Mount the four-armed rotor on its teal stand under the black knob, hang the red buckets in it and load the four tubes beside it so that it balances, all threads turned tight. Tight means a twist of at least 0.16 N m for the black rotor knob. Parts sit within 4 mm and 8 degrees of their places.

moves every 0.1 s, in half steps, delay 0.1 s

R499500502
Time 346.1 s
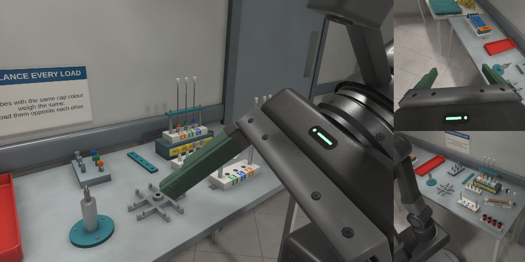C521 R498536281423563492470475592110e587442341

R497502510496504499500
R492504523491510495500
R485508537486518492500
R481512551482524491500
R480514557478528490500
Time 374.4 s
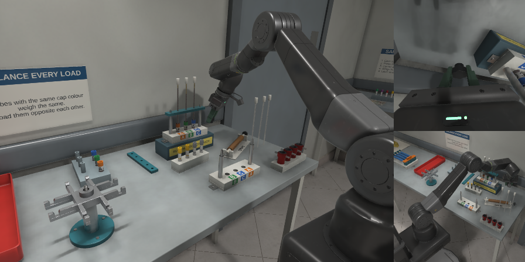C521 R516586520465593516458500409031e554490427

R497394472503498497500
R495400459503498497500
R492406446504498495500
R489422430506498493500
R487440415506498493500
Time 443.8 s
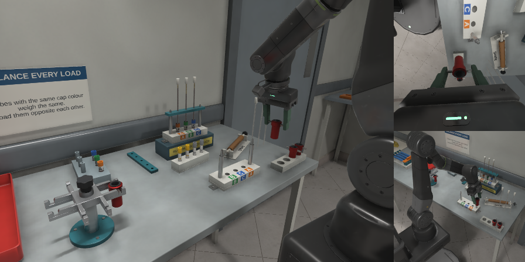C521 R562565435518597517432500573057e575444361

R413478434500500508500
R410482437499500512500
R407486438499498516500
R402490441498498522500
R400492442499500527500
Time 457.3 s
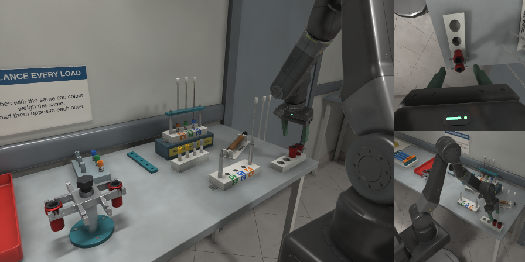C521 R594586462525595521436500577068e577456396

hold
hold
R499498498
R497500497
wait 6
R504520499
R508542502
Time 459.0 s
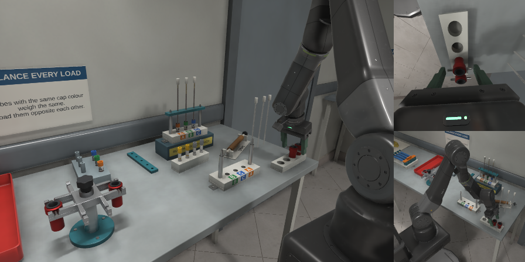C521 R595599462525595521436500577068e576463406

hold
hold
R499498498500500500460
R499498498500500500460
R501498498500500500460
hold
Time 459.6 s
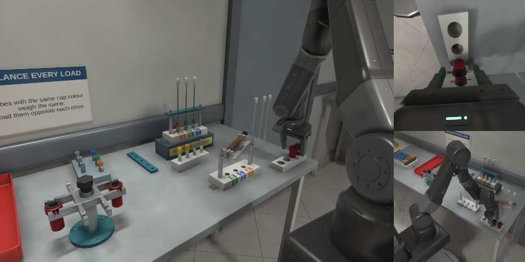C521 R595600462525595521436500577058e576464408

R501498498502500501490
R499498498502500501490
R501498498500500500490
R501498498
hold
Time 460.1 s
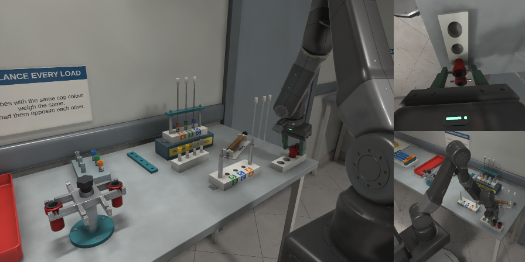C521 R595600462524595521436500576057e576464407

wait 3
R501472498
R497446495
R485422479499494502500
R472416461499488504500
R453430437498482508500
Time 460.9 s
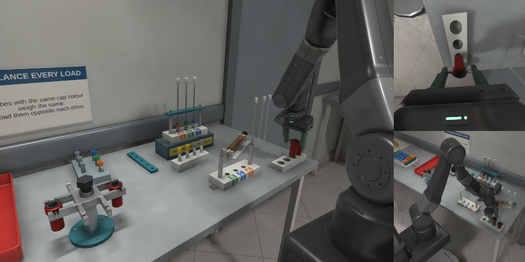C521 R594590461523595521434500575057e577458398

R439456420497476512500
R431478412498474514500
R429488407498472514500
R427492406499472512500
R426494408499472512500
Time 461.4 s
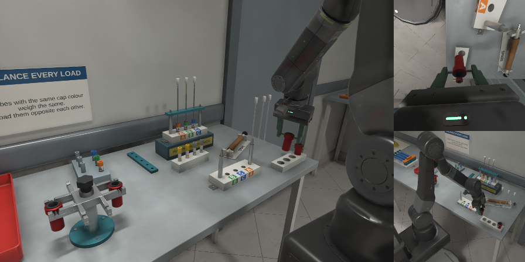C521 R578579440509597523420493560057e576447374

R426494410499472512500
R423494412499472512500
R419494412499472510500
R418494414499470510500
R416492416498470508500
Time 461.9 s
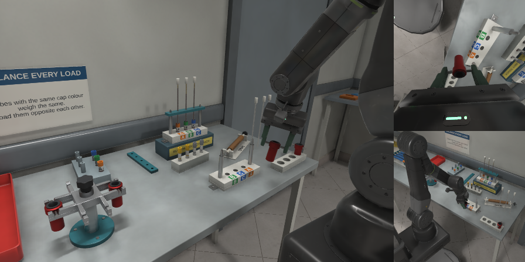C521 R558577416494597524408485537057e578443356

R413492419496472507500
R410494420496472507500
R409494424496472505500
R407492426496470505500
R404492429497470503500
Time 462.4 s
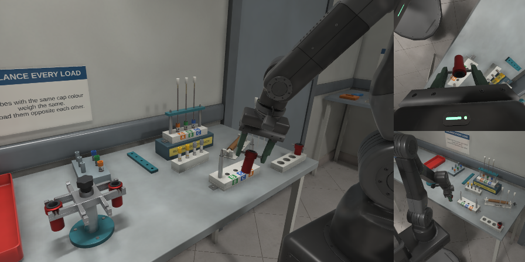C521 R535575395483597519403481512057e580442347

R405494431499472502500
R402494435501472502500
R399492438502472501500
R398492442504474499500
R399492446506474500500
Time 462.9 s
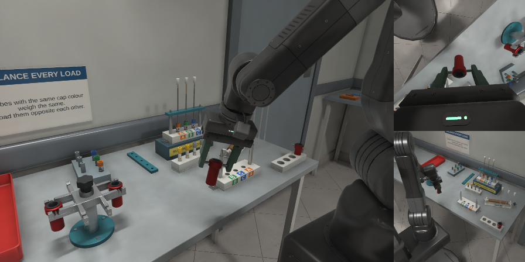C521 R507573376478596514403480484057e570443345

R398492448509474498500
R395494452509474496500
R394494455512474495500
R395492460512476493500
R397490460514476494500
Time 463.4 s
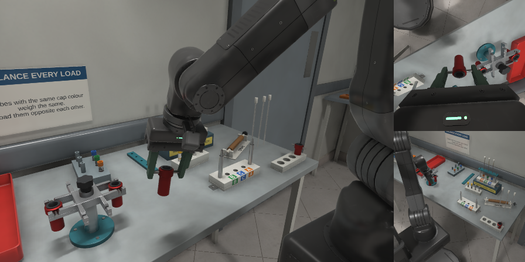C521 R482571364477596517409485462057e555447341

R399492461514476494500
R400496463512476493500
R415512470510480493500
R436532476510484494500
R466546486
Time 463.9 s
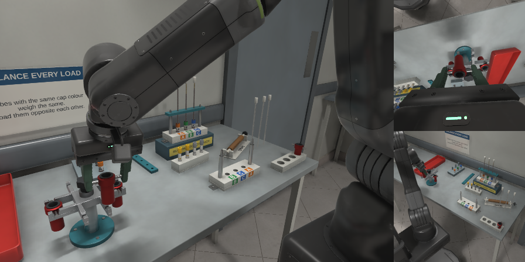C521 R455571353480595524418498442057e536455335

R491552495
R501542502
R504528501
R502512501
R502502501
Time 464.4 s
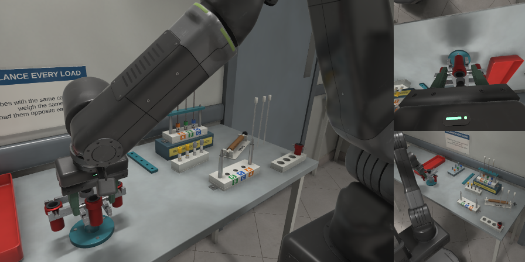C521 R450582352480595526420500439057e526462333

hold
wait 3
R503498503
hold
hold
hold
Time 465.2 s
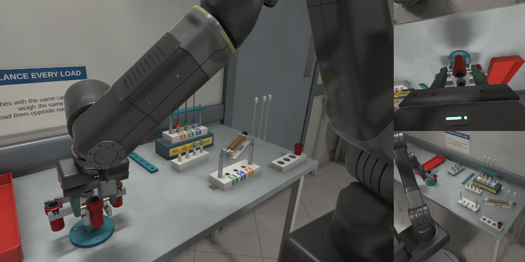C521 R450583352480595526420500439057e526462333

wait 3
R502500501500498500500
R504506501500496500500
R504510501500496500500
R504510501
R502510501500498500500
R502510501
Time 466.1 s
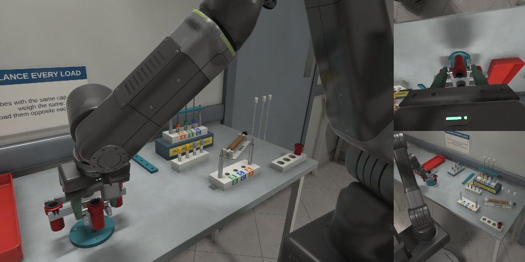C521 R451585352480595526422500437057e525462333

R502510501
R502510501
R502510501
R504510501
R504508499
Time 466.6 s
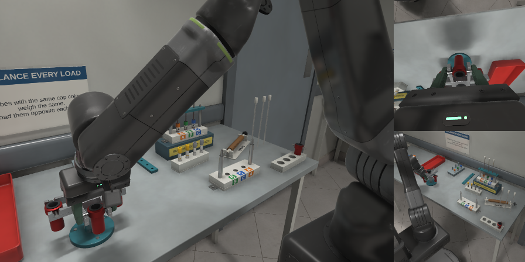C521 R450588352479594525422500437057e523464333

hold
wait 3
R502498499500500500511
hold
hold
hold
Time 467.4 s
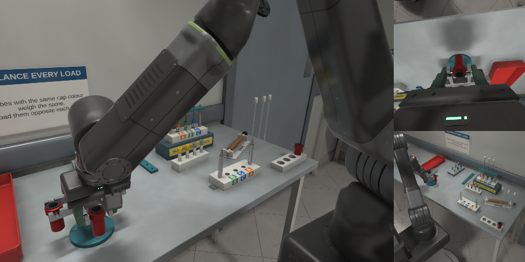C521 R451589352480594526422500437068e523464332

hold
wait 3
R502474501
R505450504499502502500
R528436520497508503500
R553438540493514504500
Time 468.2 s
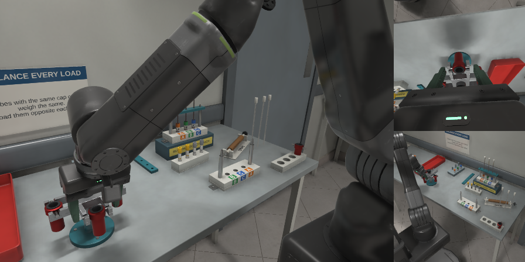C521 R451584352479594526422500437068e526462333

R572452556490518507500
R582470563490522507500
R585478566490524507500
R585480566488524507500
R587480566488524507500
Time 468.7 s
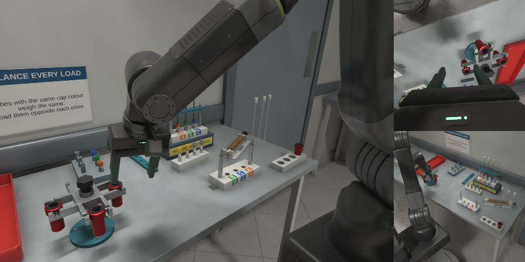C521 R469573367477595521413490452068e545451341

R587482566490524507500
R587484566490524506500
R587484568493524504500
R589486569493526502500
R589490569494526500500
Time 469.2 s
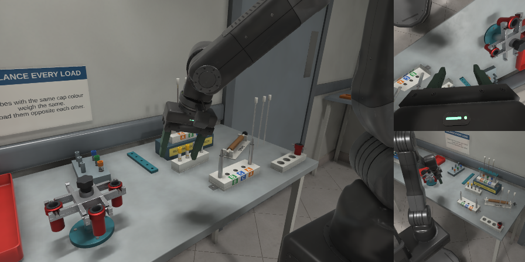C521 R492568384475596516405480474068e563445348

R589492569496526499500
R589494569498526499500
R588496571498526499500
R588498571501526498500
R588500571501528496500
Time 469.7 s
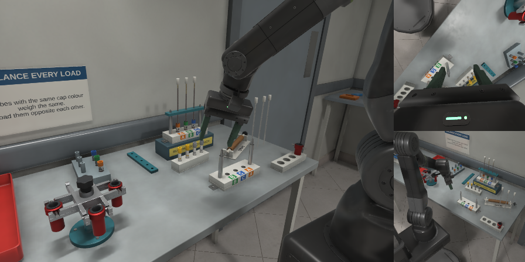C521 R518566405479596518402478501068e577442350

R590502571501528496500
R590504571502526494500
R590506571502526494500
R590510571502528492500
R590510571502528492500
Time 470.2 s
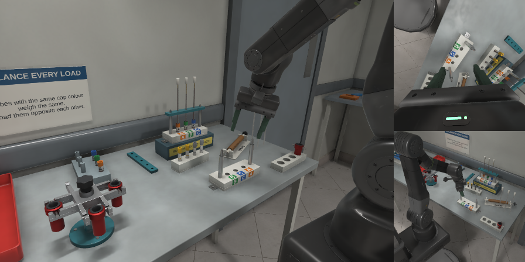C521 R540567421486597522405481523068e578443353

R590512571500526492500
R590514569501526490500
R590518569501528488500
R590518569501528488500
R590520569499528487500
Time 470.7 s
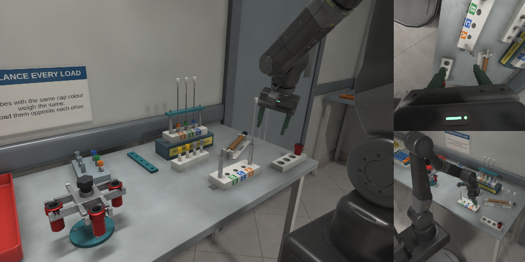C521 R566571442500597524413488549068e577445369

R591522567499528487500
R591524567502528486500
R589522567502526486500
R580522562502524486500
R572524556503522488500
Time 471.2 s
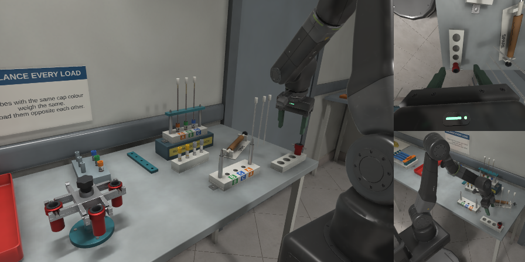C521 R591577459516596522427497569068e579452388

R554530542503516490500
R536534527502510492500
R517530513
R507522504502502499500
R502510501
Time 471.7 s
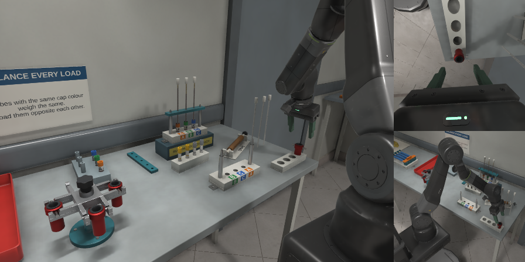C521 R601585467524595521435500576068e580457398

hold
hold
R499500498
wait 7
R499498496
hold
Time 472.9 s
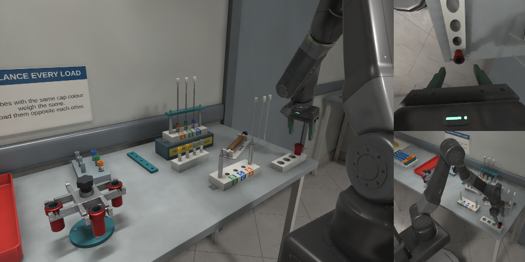C521 R601586468525595521436499576068e580458400

R499498498
hold
hold
R502520501500496500500
R505542504498492499500
R507554506498492499500
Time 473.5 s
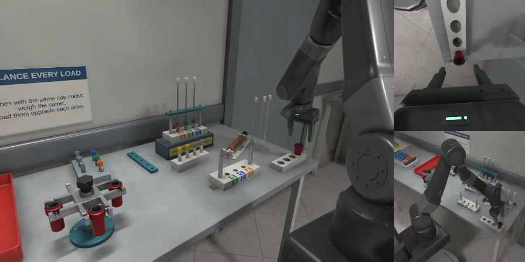C521 R602589468524595522434500575068e580459401

R503550503500494500500
R502538499
R501524498
R501512498
hold
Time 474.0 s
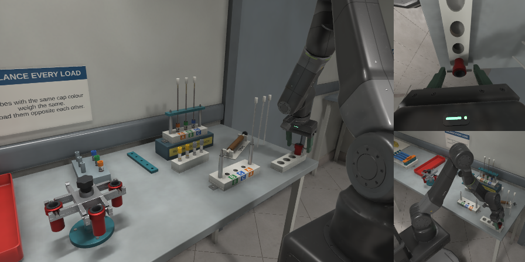C521 R602600469524595522431500573068e581465410

hold
R499498498500498500460
R499498498500498500460
R499498498502500501460
R501498498502500501460
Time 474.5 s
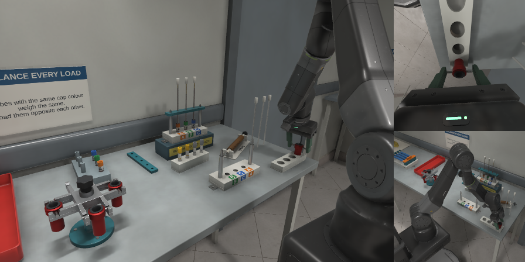C521 R602600469523595522431500572058e581466410

R501498498500500500490
R501498498501500498490
R499498498501500498490
R499498498500500500500
hold
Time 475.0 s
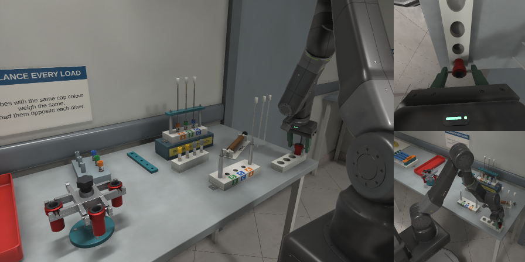C521 R602600469524594523431500572057e581466410

hold
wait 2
R501472498
R499444498
R486418490499496502500
R470408481499492504500
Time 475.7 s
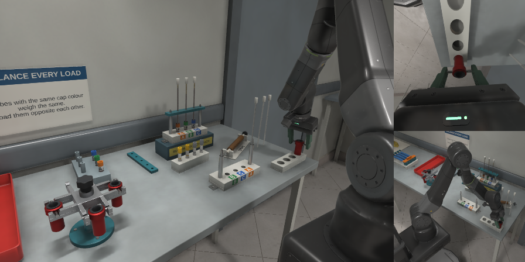C521 R602592469523595522431500572057e581460402

R446410470498488506500
R427422463498484508500
R416436458499480510500
R411444454499476512500
R408448451499476512500
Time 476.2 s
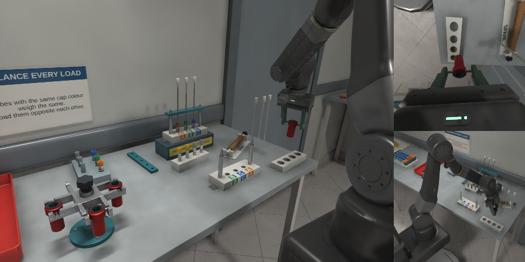C521 R587573461515596524422496563057e578450384

R406450450499476510500
R406452450499476510500
R406454450501476511500
R404458450501476511500
R402462449499476510500
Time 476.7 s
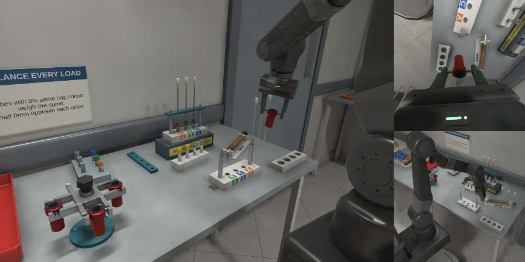C521 R560558447499597526410487542057e578444361

R402466449500476508500
R402468449500474508500
R401472447500474506500
R399476446500476506500
R399482446501476504500
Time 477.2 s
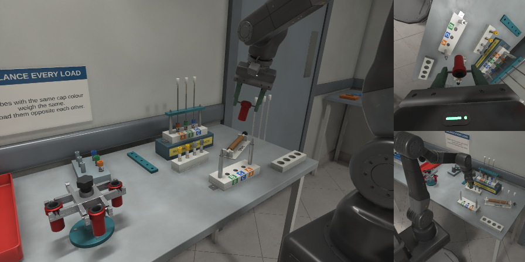C521 R536550435488596525404482523057e580442353

R399486446499474504500
R399490446499474504500
R399494446499474502500
R399498446502476501500
R399504446502476501500
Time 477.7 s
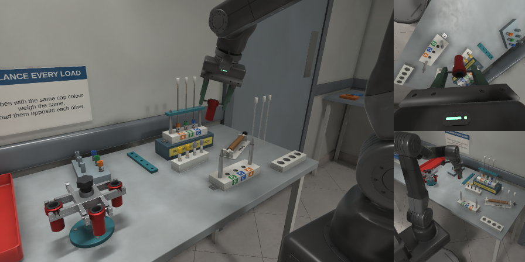C521 R509547420480596521402479500057e576443351

R399508446502476501500
R398512448504476501500
R400518449504476499500
R402522449507476498500
R402524449507476496500
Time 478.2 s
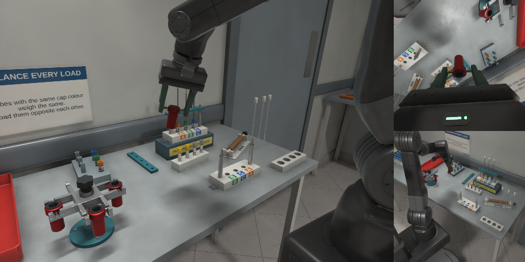C521 R482549406476595519404481478057e563445352

R405528448507478496500
R407532449508478494500
R408536451510478494500
R410536452510478494500
R412536452510478494500
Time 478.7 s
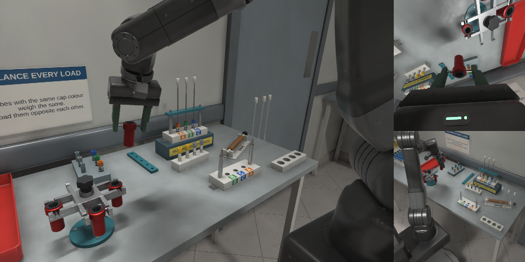C521 R454559391478595522411490455057e538454350

R412538452509478492500
R415540455509480492500
R432550462507484496500
R451558474505488497500
R477560487
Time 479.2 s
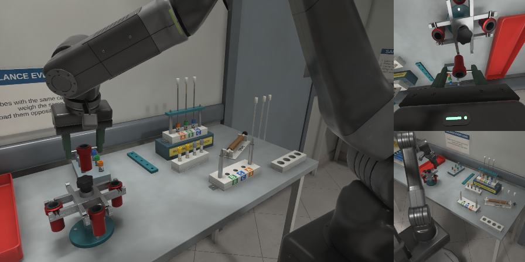C521 R433569380480595526420499440057e521465346

R495554496500498500500
R502540499
R502524499
R504512499
hold
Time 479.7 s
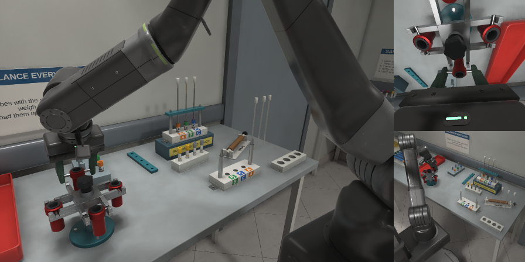C521 R430582378480595526421500438057e513472346

hold
hold
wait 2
R504496501
hold
hold
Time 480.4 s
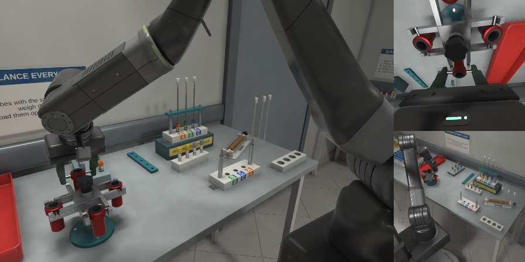C521 R430583378480595526421500438057e513472346

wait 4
R502500499500498500500
R501502498500494500500
R501504498500492500500
R501506496500492500500
R503508497500492500500
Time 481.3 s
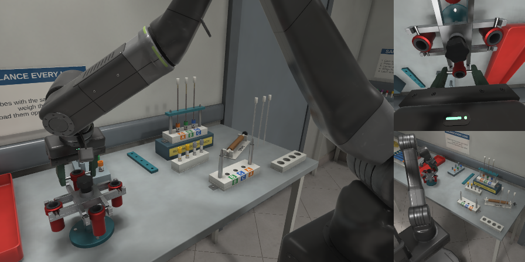C521 R430584378479595525424500435057e513472346

R502508499
R502508501
R502510501
R502510499
R502510499
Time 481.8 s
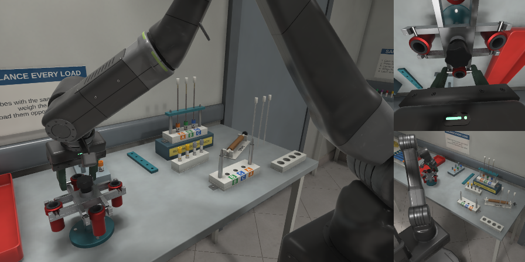C521 R430587378478595524426500433057e512473346

R502508499
R502508501
R504508499
hold
hold
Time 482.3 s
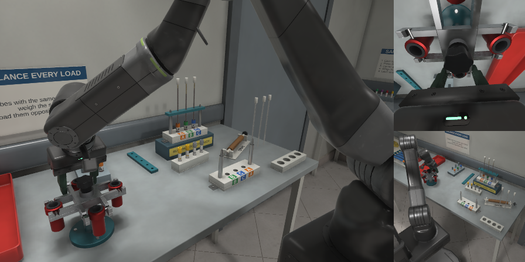C521 R430589378478595524426500433057e511474346

hold
hold
R502498499500500500511
hold
hold
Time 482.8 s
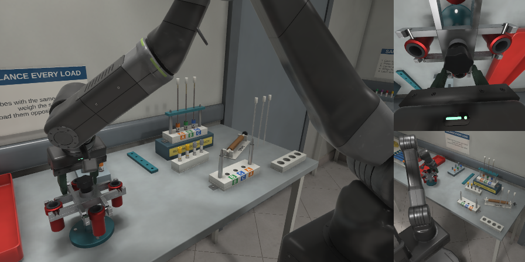C521 R430589378478595524426500433057e511474346

hold
hold
hold
hold
R502472501
R507448504499498502486
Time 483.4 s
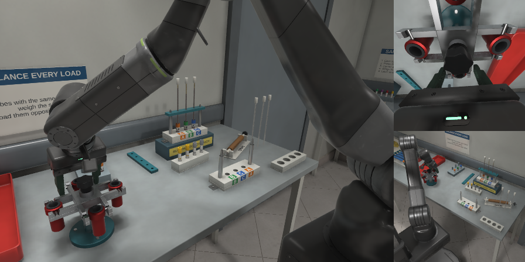C521 R430587378479595524426500433068e512473346

R528442527499488502500
R551454554498478501471
R565476572497470503500
R571494578499466504490
R575504580502466501500
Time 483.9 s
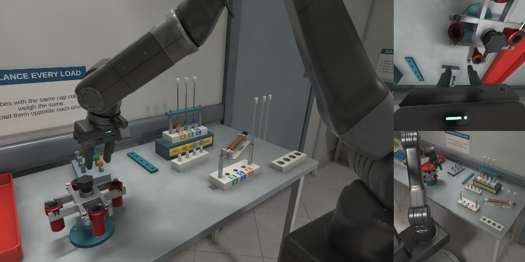C521 R442578392472594517442497419030e524463354

R577504582506468500497
R578506583509470496500
R578506583512470493500
R577504582510468493500
R578504583508468494500
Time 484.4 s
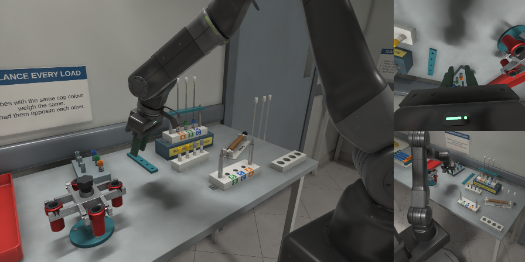C521 R461580412470594515465504406027e531460364

R578504583504466495500
R578504578499466498500
R570504574496468499500
R564504566496470501500
R554504553495476503500
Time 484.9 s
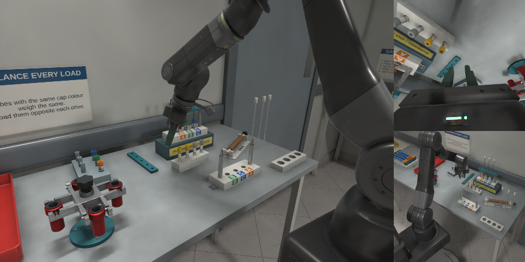C521 R480582433469595505495504400027e540459377

R542502541495480503500
R530500527496486501500
R520500518498492501500
R510500509500496500500
hold
